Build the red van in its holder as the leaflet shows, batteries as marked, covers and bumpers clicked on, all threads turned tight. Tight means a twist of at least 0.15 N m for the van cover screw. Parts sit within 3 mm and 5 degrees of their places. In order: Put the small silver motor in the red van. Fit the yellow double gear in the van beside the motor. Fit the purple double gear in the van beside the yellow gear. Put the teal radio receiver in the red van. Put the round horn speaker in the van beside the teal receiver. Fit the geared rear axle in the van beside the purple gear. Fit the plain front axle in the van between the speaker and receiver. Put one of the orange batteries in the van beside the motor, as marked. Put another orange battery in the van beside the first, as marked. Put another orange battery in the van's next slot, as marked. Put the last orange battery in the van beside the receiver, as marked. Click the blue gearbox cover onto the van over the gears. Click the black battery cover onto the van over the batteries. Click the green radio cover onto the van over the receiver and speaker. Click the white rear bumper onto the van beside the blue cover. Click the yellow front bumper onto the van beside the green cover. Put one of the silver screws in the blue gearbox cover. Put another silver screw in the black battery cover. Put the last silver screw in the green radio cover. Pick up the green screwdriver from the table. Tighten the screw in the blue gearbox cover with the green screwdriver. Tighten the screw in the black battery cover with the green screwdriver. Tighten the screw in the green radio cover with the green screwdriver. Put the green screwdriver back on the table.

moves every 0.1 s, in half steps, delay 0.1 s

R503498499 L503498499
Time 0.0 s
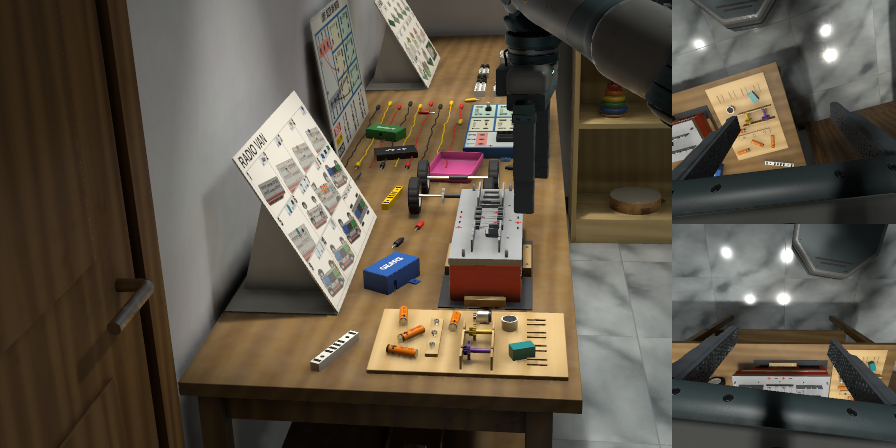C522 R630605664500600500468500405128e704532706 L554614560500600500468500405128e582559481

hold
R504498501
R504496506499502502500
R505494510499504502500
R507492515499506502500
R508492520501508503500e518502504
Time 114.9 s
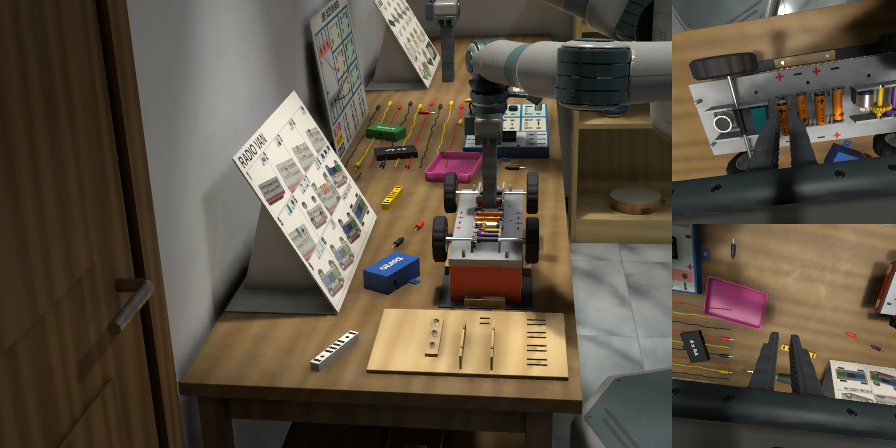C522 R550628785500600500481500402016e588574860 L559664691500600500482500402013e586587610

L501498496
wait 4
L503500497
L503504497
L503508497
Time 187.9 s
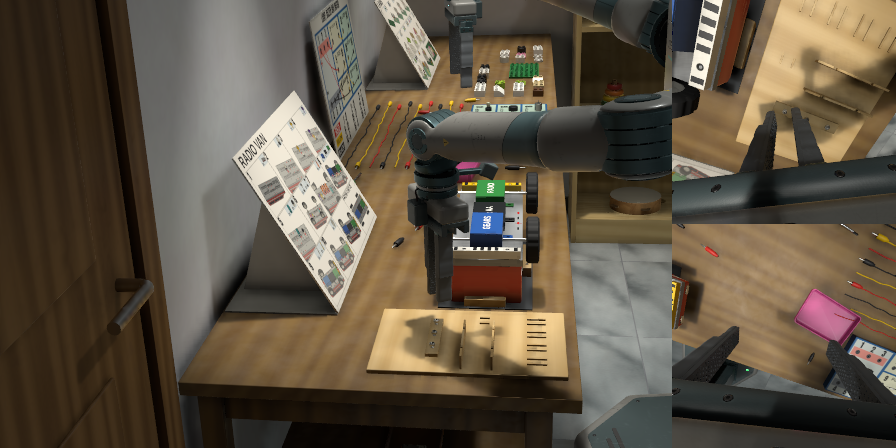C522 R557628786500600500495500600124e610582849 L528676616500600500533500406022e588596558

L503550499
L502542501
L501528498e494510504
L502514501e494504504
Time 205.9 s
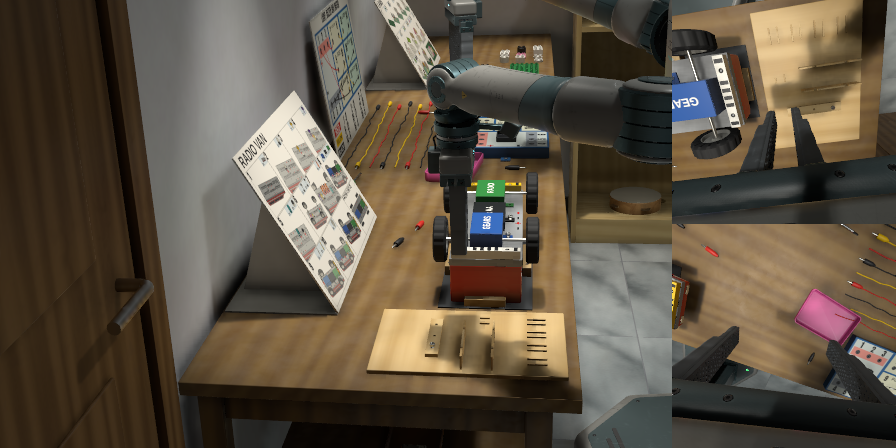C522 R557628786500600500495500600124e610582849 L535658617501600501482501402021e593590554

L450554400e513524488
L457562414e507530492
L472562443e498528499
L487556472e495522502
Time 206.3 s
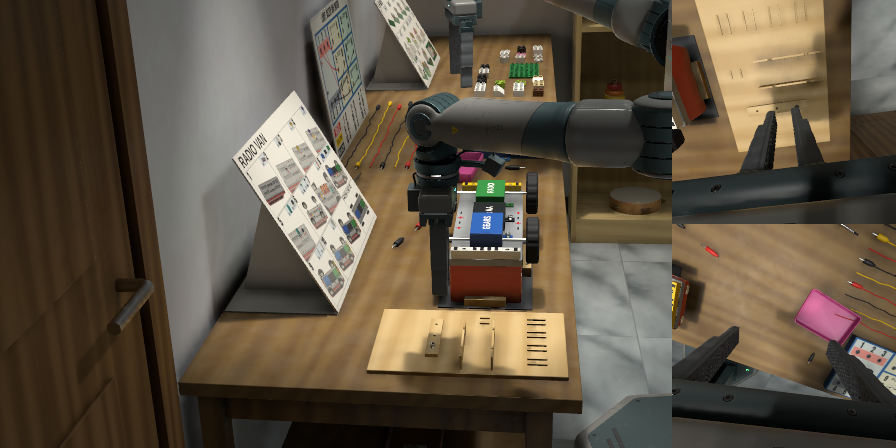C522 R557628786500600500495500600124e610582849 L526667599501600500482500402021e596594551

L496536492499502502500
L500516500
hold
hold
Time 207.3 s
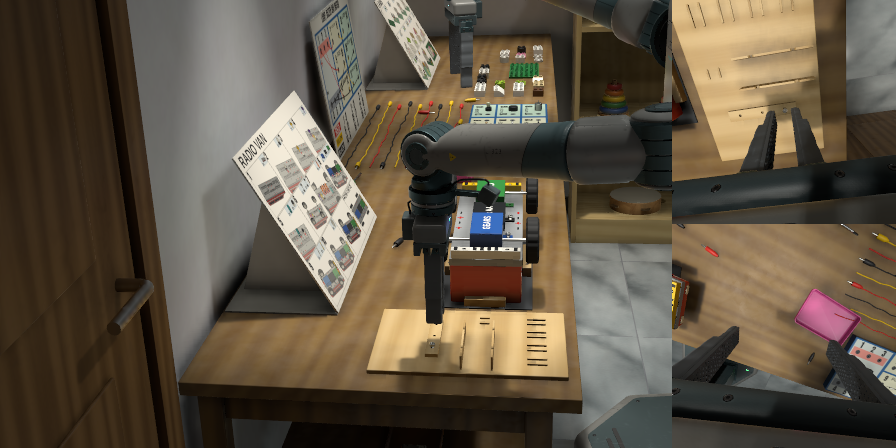C522 R557628786500600500495500600124e610582849 L524675596500600500482500402021e596597551

hold
L503514499
L503530499
L503548497500498500500
L503554497
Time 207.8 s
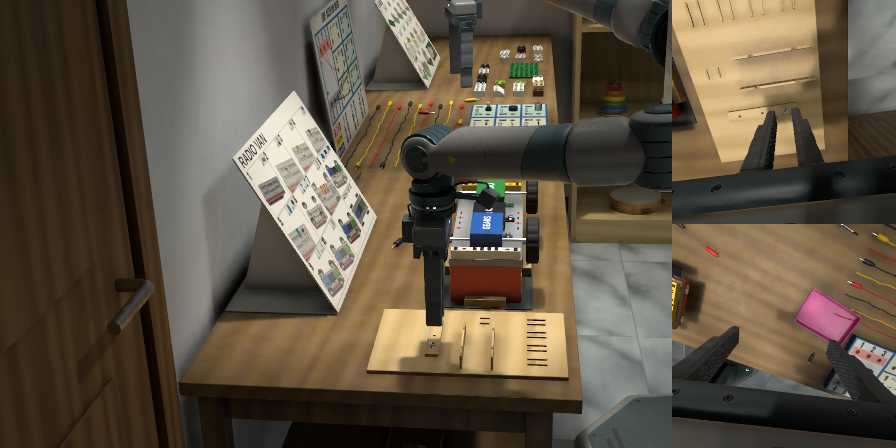C522 R557628786500600500495500600124e610582849 L524677596500600500482500402021e596598551

L503548499
L503536499
L502520501
hold
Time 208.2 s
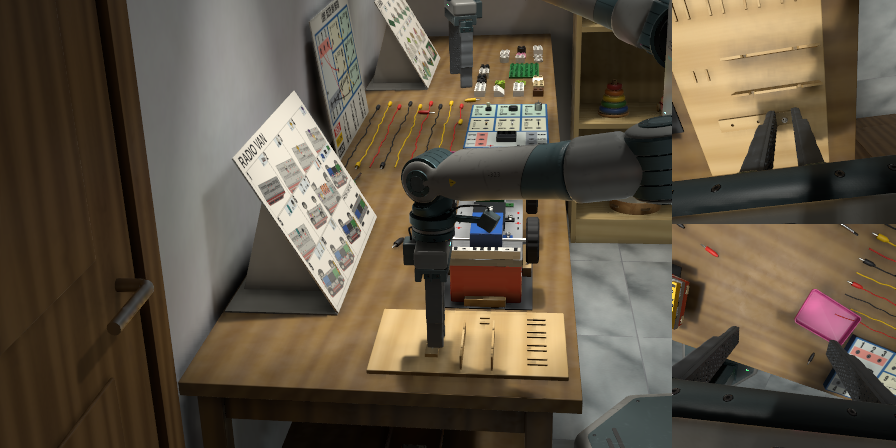C522 R557628786500600500495500600124e610582849 L524686595500600500483500402021e595602552

hold
hold
L502498501500500500478
hold
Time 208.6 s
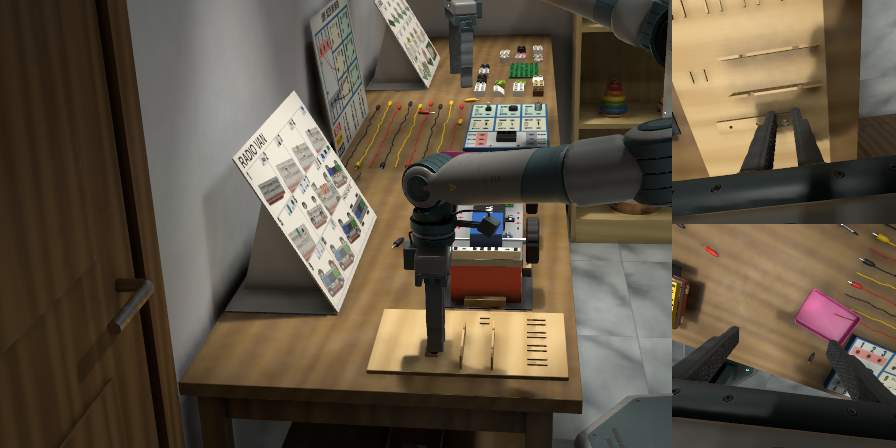C522 R557628786500600500495500600124e610582849 L524687595500600500483500402021e595602552

hold
hold
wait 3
L502476501
L505450504
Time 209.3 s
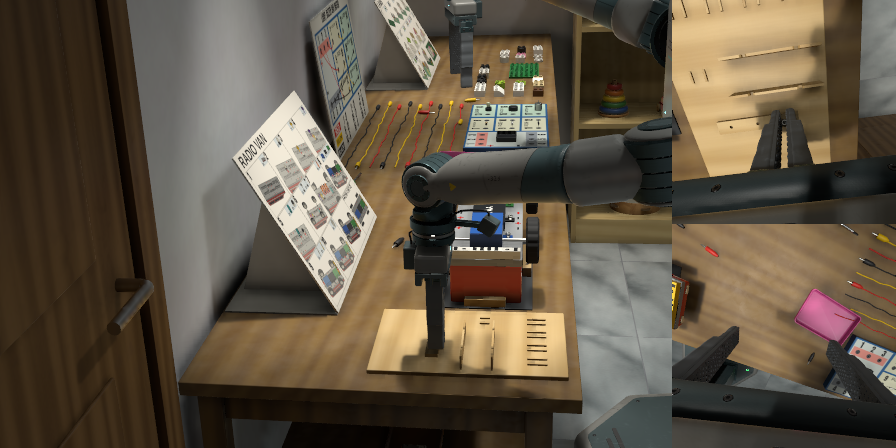C522 R557628786500600500495500600124e610582849 L524687596500600500483500402008e595602552

L511420523
L522406544e493458506
L533404572
L541412590
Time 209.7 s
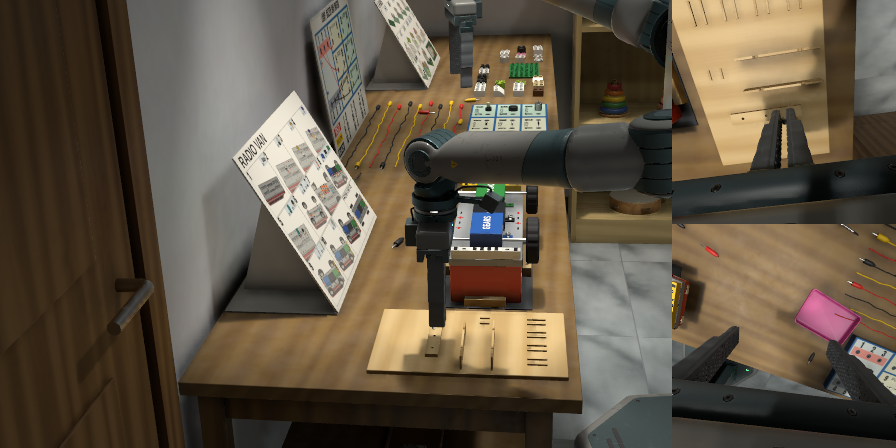C522 R557628786500600500495500600124e610582849 L526676599500600500483500402008e596598551

L547426603
L550436608
L553446611e461468537
L556452615e456464543
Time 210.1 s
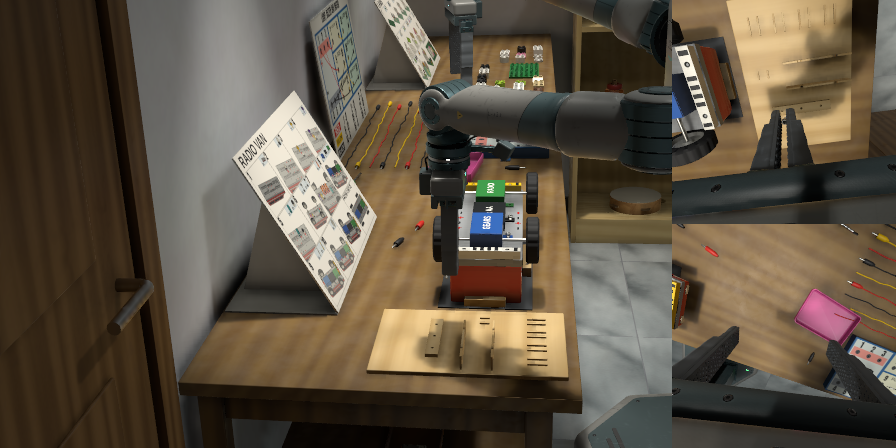C522 R557628786500600500495500600124e610582849 L532664613499600499483499402008e593592554

L557458617
L556462619
L555468621
L555472621
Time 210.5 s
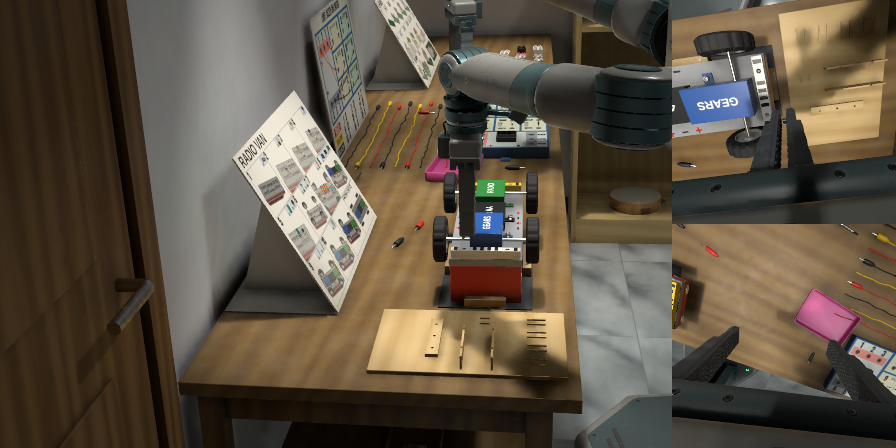C522 R557628786500600500495500600124e610582849 L542655635499600499483499402008e586586562

L555476621
L555478621e442470583
L557484622
L557488622
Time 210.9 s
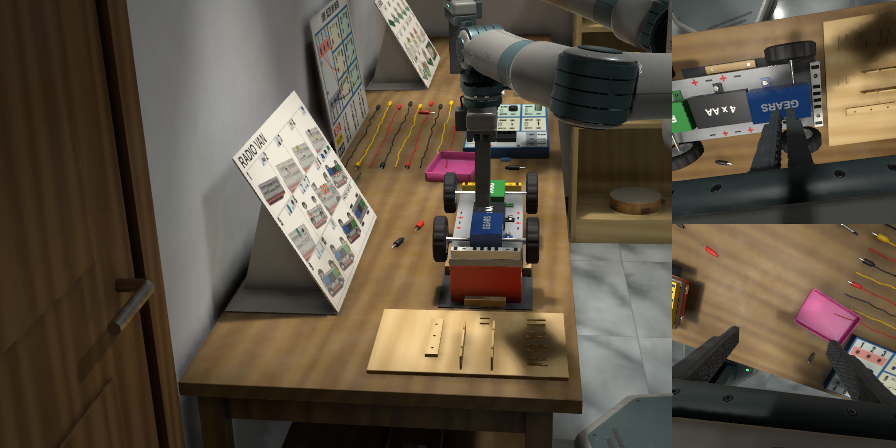C522 R557628786500600500495500600124e610582849 L552651656500600499483499402008e575581575

L557494622
L557500622
L557510622
L555524616
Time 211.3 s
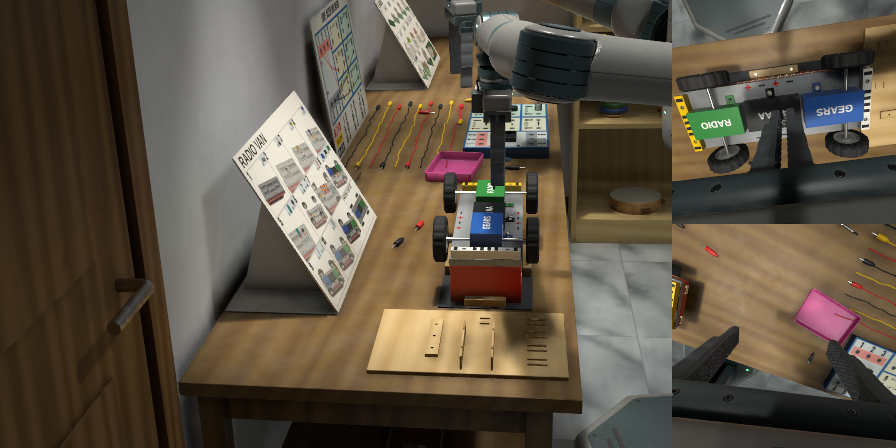C522 R557628786500600500495500600124e610582849 L561650677500600499483499402008e566577593

L548546601e460516607
L539564579
L525570548
L514560520
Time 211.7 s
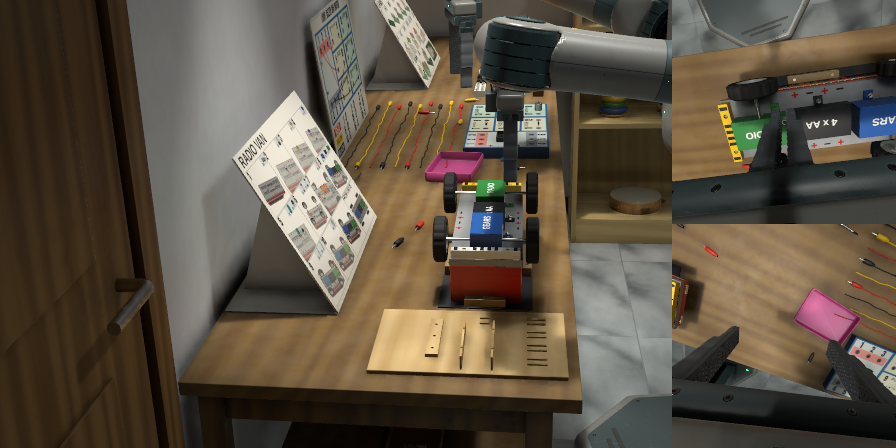C522 R557628787500600500495500600124e610582849 L570657695500600499483499402008e559579612

L503538503
hold
hold
hold
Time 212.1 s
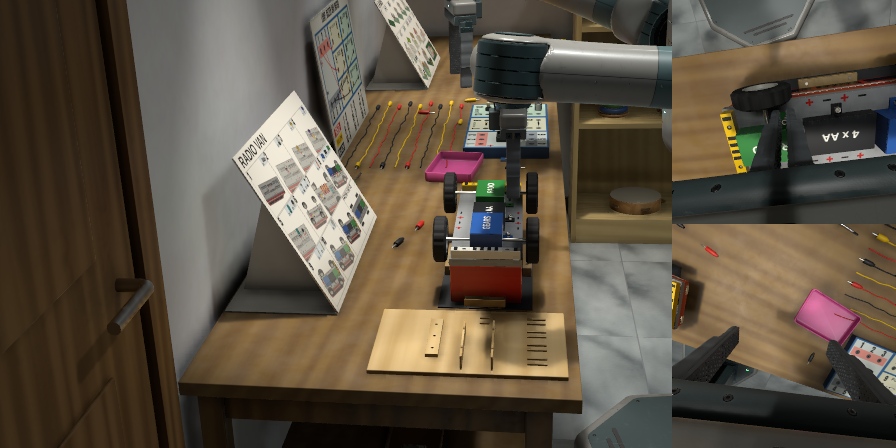C522 R557628786500600500495500600124e610582849 L571665698500600500483500402008e557584616

L503498499
hold
L503498497
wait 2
L501498496
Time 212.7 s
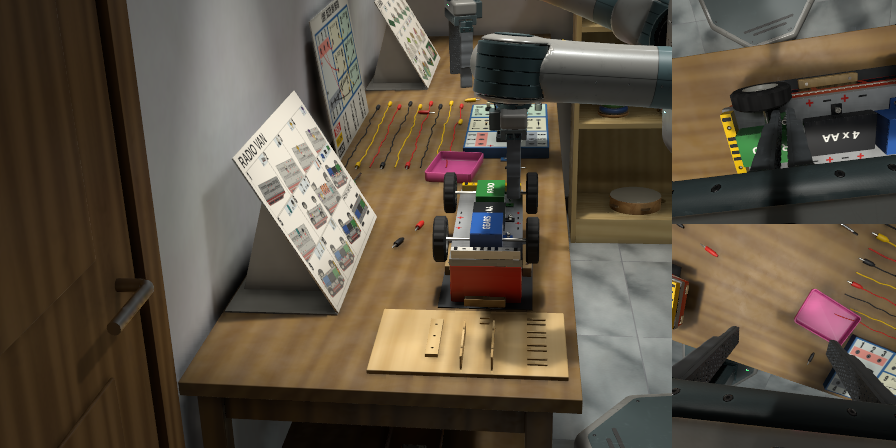C522 R557628786500600500495500600124e610582849 L571665698500600500483500402008e557584616

hold
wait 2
L501500498
L501502496
L500504496
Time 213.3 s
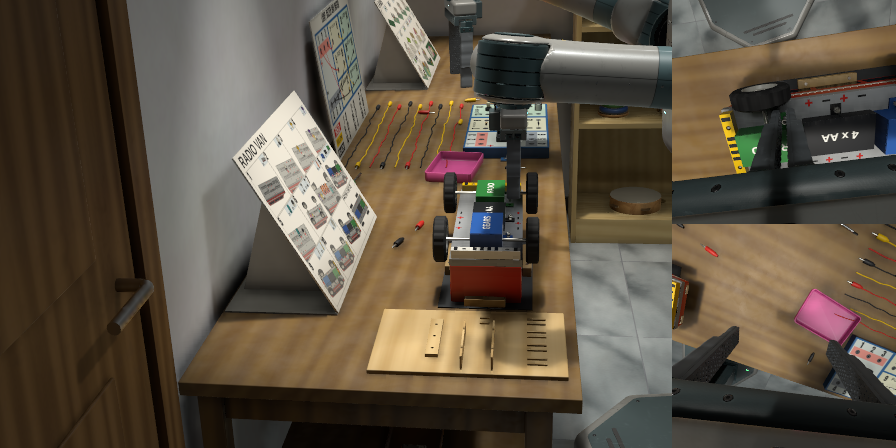C522 R557628786500600500495500600124e610582849 L571665698500600500483500402008e557584615

hold
L501502498
L503504499
L503508499
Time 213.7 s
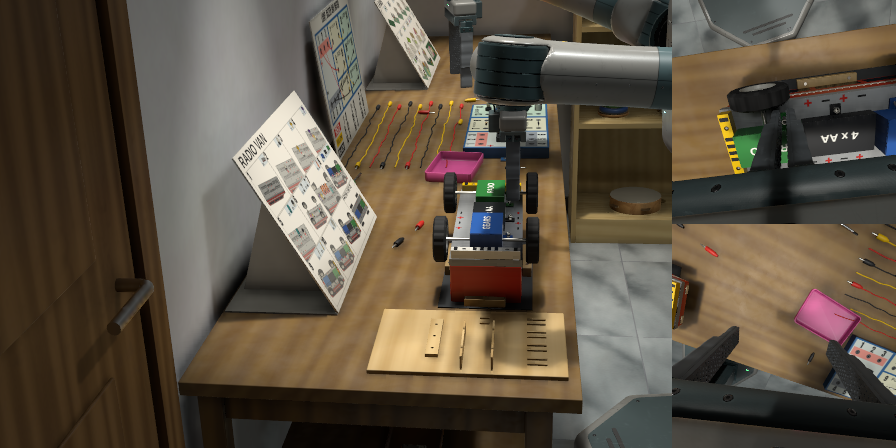C522 R557628786500600500495500600124e610582849 L571666697500600500483500402008e557585615

L503510499
L501510498
L501510498
L501506496
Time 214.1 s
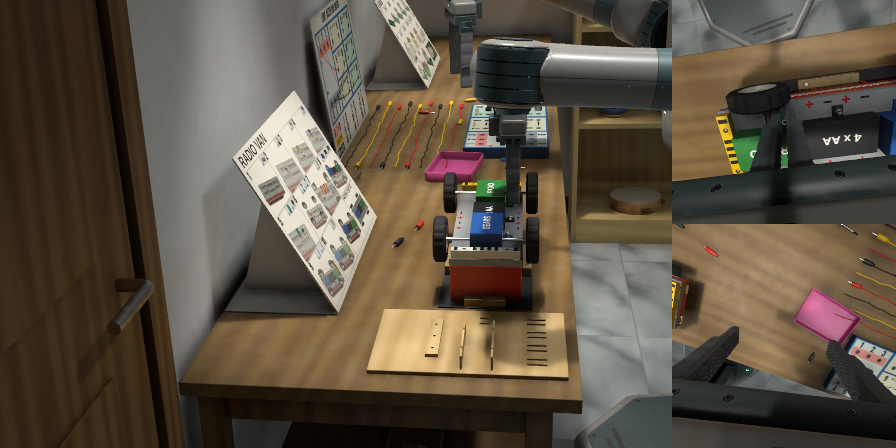C522 R557628786500600500495500600124e610582849 L571667698500600500482500402008e557586615

L503498499
hold
hold
hold
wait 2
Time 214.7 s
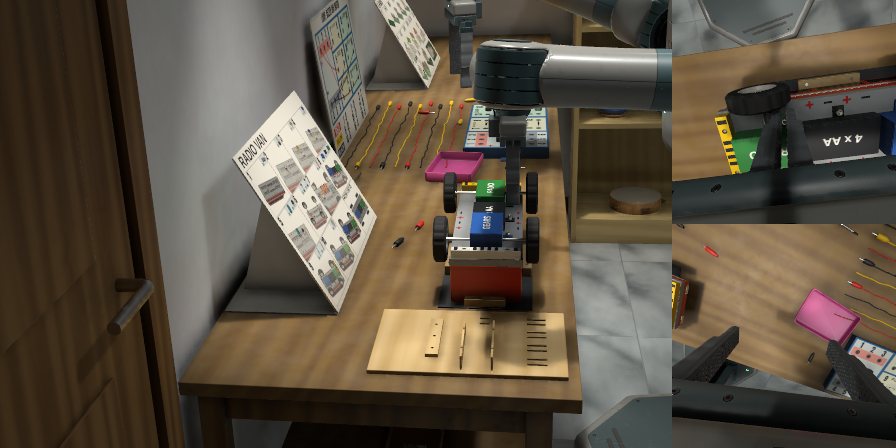C522 R557628786500600500495500600124e610582849 L571668698500600500483500402008e557586615

L501496496500500500510
L501496496500500500507
hold
hold
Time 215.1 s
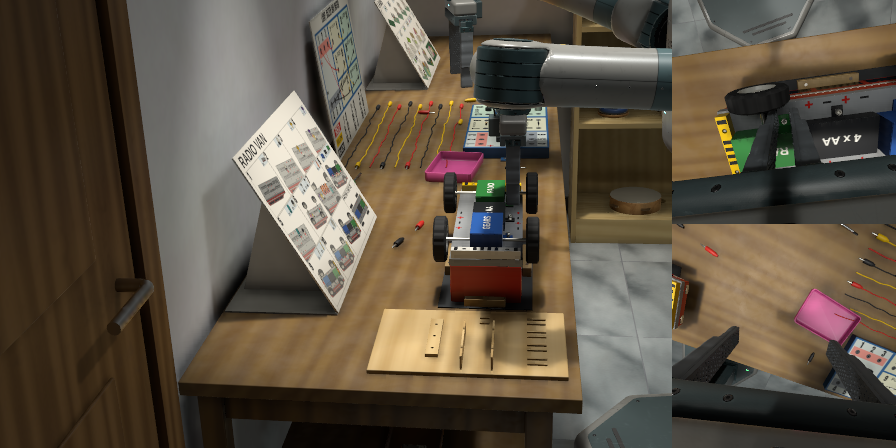C522 R557628786500600500495500600124e610582849 L571668697500600500483500402018e557586615

L503496499
L503480499
L503460499
L503446499
L503446499
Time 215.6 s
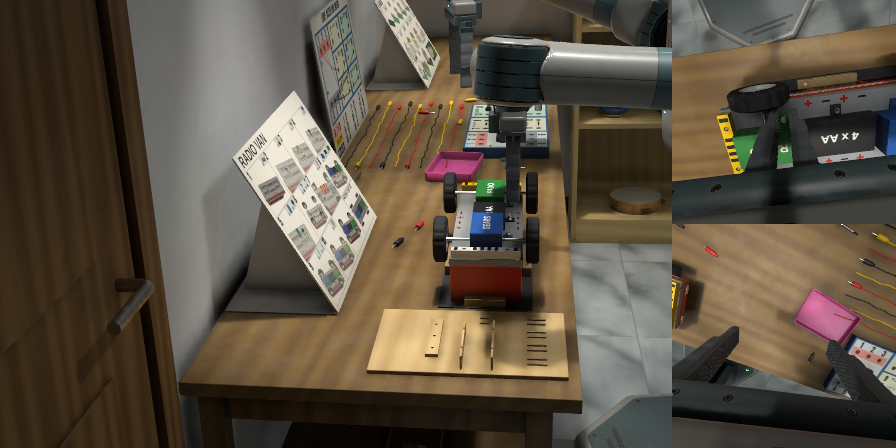C522 R557628786500600500495500600124e610582849 L571666697500600500483500402015e557584615

L503460499
hold
hold
hold
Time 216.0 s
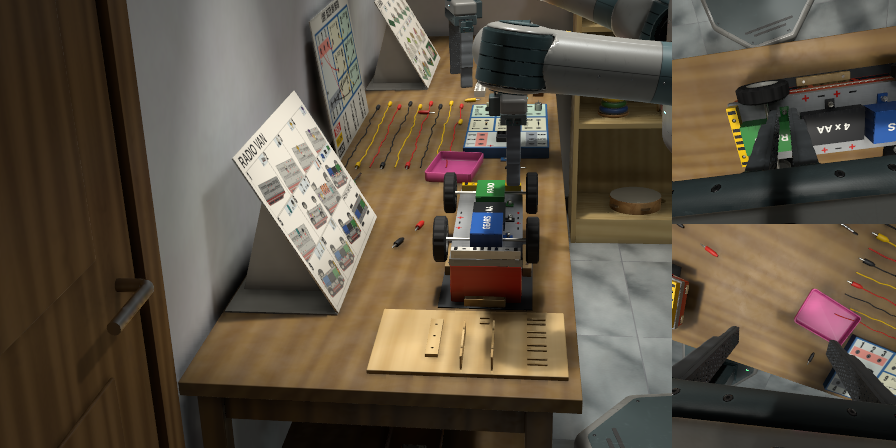C522 R557628786500600500495500600124e610582849 L571658698500600500482500402015e558580614

R478510501500520500500 L499478485
R451524505500542500493 L498456465
R418540508500568500500 L492440431
R396552510500586500473 L488440400
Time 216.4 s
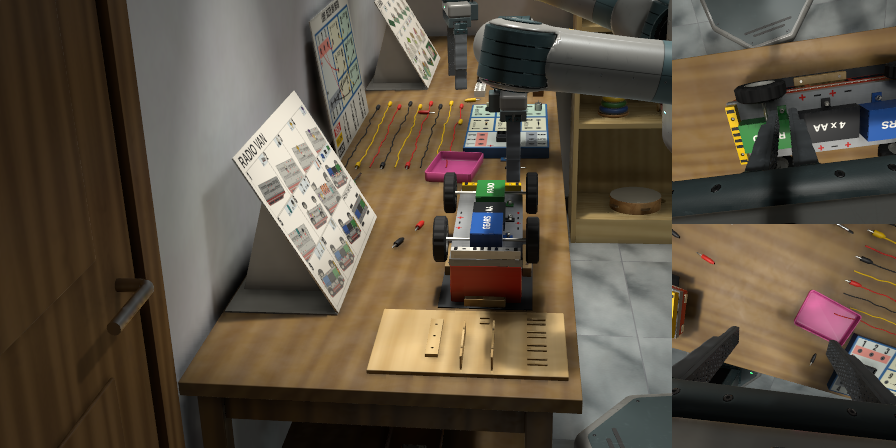C522 R554630787500600500504500600122e609583848 L571655696500600500483500402015e559578612

R385558511501596503500e443514464 L484446377
R382564514501600503475e439512458 L485452367
R382566514501600503500 L484458364
R381568516501600503483 L485462362
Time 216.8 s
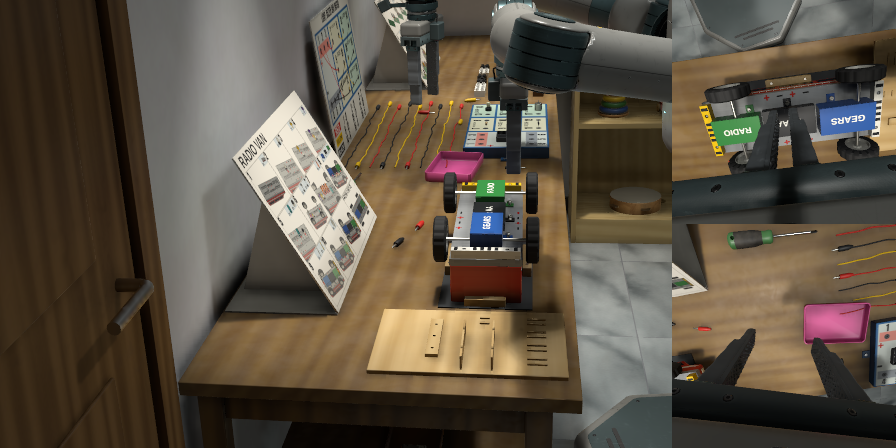C522 R535640789501600500555500584070e600585843 L568645677500600500483500402015e567574592

R381570516501598503500 L485464362e583504379
R382572514503598503500 L483466361e589504388
R386574513501596503500 L483466361
R389578512503592503500 L483468361
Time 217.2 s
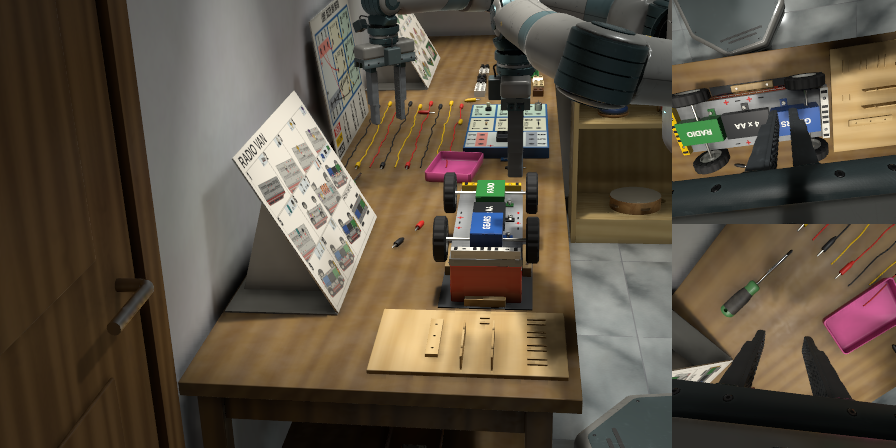C522 R515652792501600500592499539053e588589834 L564639653500600501482501402015e581575570

R397584513501584503500e437542428 L485470362
R413590510501572503500e443544430 L486470360
R442582508500550504500e459538449 L484472360
R471568504e478536473 L483472361
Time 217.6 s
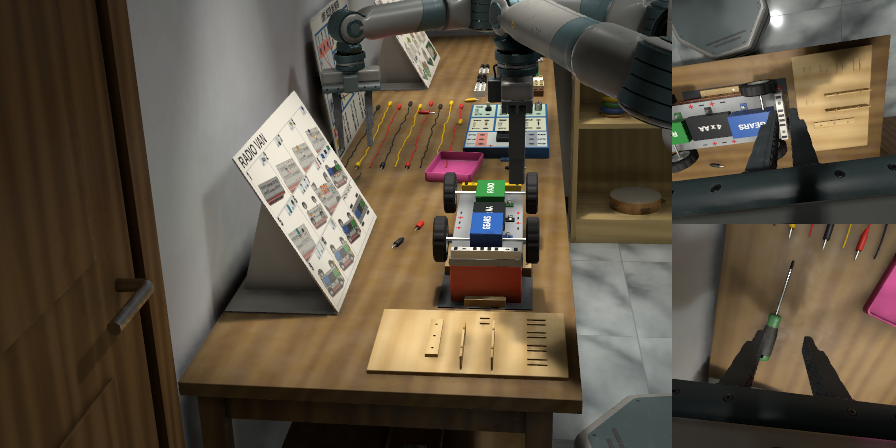C522 R497667794502600499599498489053e577596822 L561634630500600501482501402015e597578553

R490540503502510505500 L484474364
R499518502501502503500 L485472368
L487478384
L489484409
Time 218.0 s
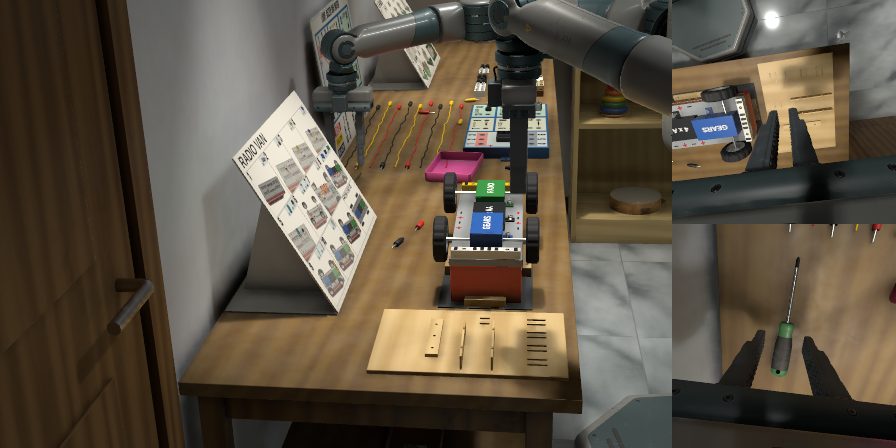C522 R493676795500600500597500477053e575600819 L558630609500600501482501402015e612582543

L493490444
L496494475
R502498501
hold
